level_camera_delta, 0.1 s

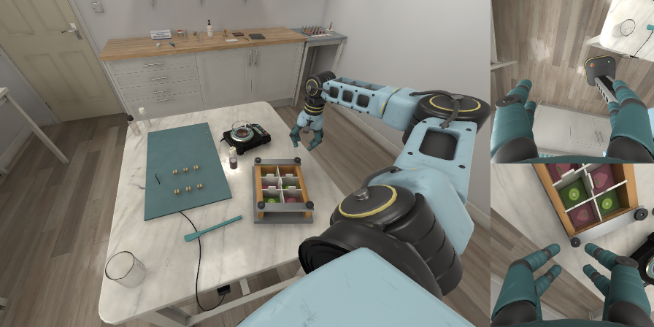R 221 468 566, 1 100 1, -91 0 41, 34, tips 18 -25 131, 19 25 131, -19 25 131, -19 -25 131. L -480 179 -110, 0 100 0, 85 0 53, 112, tips 19 66 131, 19 -66 131, -19 -66 131, -19 66 131. Base. Head -43 46. Camera 654, 0 71 70, 100 0 0

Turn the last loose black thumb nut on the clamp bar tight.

R493475447499500501499t500500500i500499500m500499500r500501500 L500500500
